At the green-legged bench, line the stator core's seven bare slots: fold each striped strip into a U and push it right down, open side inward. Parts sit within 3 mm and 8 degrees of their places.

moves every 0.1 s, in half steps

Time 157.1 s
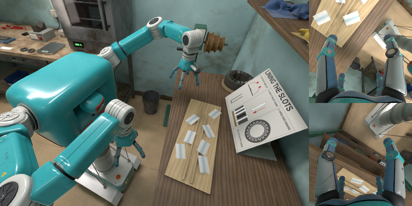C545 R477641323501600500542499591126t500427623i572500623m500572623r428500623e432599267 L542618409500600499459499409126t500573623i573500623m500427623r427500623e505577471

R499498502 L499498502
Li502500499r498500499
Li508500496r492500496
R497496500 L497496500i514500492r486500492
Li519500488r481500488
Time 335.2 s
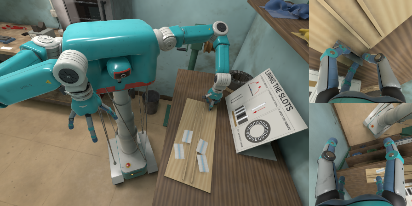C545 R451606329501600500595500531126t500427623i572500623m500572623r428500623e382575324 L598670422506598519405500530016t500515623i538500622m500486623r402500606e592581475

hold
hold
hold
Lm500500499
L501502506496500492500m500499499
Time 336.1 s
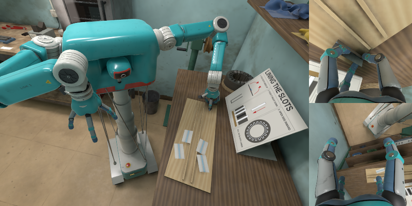C545 R451606329501600500595500531126t500427623i572500623m500572623r428500623e382575324 L598671423525597507408522532018t500515623i538500622m500483623r402500606e591575476

hold
Li501500500
hold
hold
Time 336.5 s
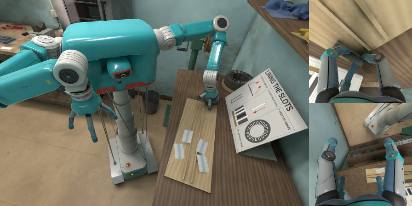C545 R451606329500600500595500531126t500427623i572500623m500572623r428500623e382575324 L597671423530595504409527532018t500515623i538500622m500484623r402500606e591575476

L501500506496500502500
L501500506490500502500
L501498506490500502500
L500498503492500504500
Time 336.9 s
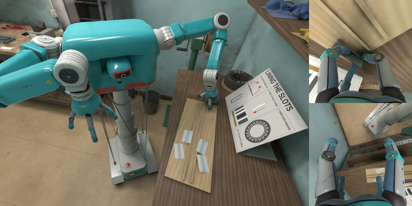C545 R451606329500600500595500531126t500427623i572500623m500572623r428500623e382575324 L598671423529596499409528531017t500515623i539500622m500484623r402500606e591569475

L500498500490500502500
L498496499489500504500
L495496496491500505500
L495496491493500502500
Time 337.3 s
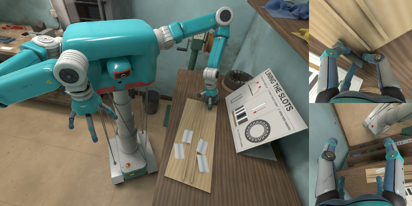C545 R451606329500600500595500531126t500427623i572500623m500572623r428500623e382575324 L597671422526596493408527529017t500515623i539500622m500484623r402500606e590562470

L495498491496500502500
L496498492496500502500
hold
hold
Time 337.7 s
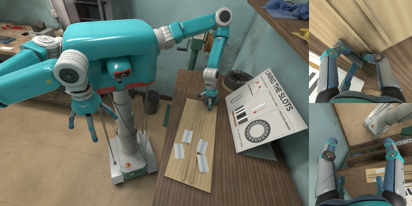C545 R451606329500600500595500531126t500427623i572500623m500572623r428500623e382575324 L597671420525596490408527528017t500515623i539500622m500484623r402500606e590564472

hold
hold
L499498502i507500500
hold
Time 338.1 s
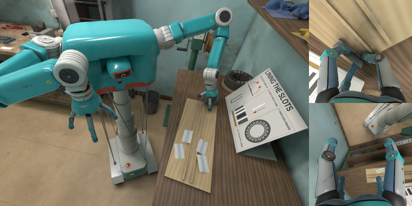C545 R451606329500600500595500531126t500427623i572500623m500572623r428500623e382575324 L597671420525596490408527528017t500515623i540500622m500484623r402500606e590564472

Li507500500
Li507500500
Li507500500
Li507500500
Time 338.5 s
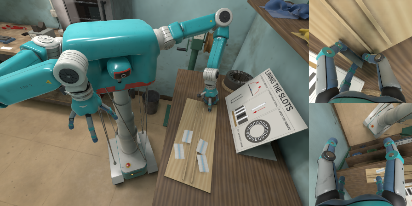C545 R451606329500600500595500531126t500427623i572500623m500572623r428500623e382575324 L596671420525596490408527528017t500515623i549500622m500484623r402500606e590564472

Li507500500
Li507500499
Li507500499
Li507500499
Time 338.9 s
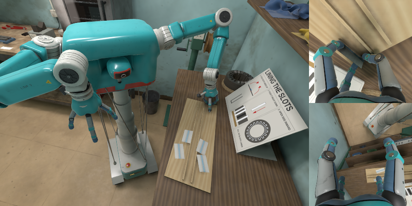C545 R451606329500600500595500531126t500427623i572500623m500572623r428500623e382575324 L596671420525596490408527528017t500515623i557500622m500484623r402500606e590564472

Li507500499
Li507500498
Li507500498
L502498501497500500500i507500498
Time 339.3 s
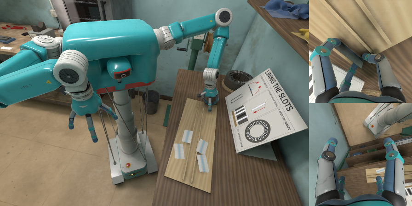C545 R451606329500600500595500531126t500427623i572500623m500572623r428500623e382575324 L596671420525596490408527528017t500515623i564500620m500484623r402500606e590564472

L500498503494500501500i507500498
L500498503493500502500i507500498
L499498502492500504500i507500497
L500498503i507500497
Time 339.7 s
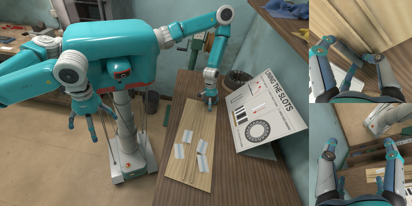C545 R451606329500600500595500531126t500427623i572500623m500572623r428500623e382575324 L597671420524596485408527527017t500515623i573500618m500484623r402500606e590559467

L499498504496500502500
Lt500501501
Li502500500
Lt500502501i502500500
